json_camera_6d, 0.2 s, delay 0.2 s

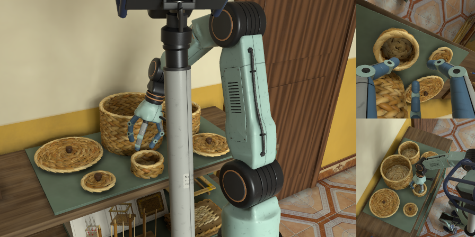R -127 80 1189, -32 90 28, -86 -15 -49, 57, tips 0 -44 147, 28 16 147, -28 16 147. Base. Camera 717, 4 -90 -43
{"arm": {"position": [-0.127, 0.080, 1.189], "rotation": [0.402, 0.399, -0.824, -0.858, -0.150, -0.492], "gripper": 0.057, "thumb": [0.000, -0.044, 0.147], "index": [0.028, 0.016, 0.147], "middle": [-0.028, 0.016, 0.147]}, "base": [0.000, 0.000, 0.000]}

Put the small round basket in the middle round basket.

{"arm": {"position": [-0.153, 0.108, 1.194], "rotation": [0.404, 0.405, -0.820, -0.835, -0.203, -0.512], "gripper": 0.032, "thumb": [0.000, -0.030, 0.145], "index": [0.015, 0.009, 0.143], "middle": [-0.015, 0.009, 0.143]}, "base": [0.000, 0.000, 0.000]}
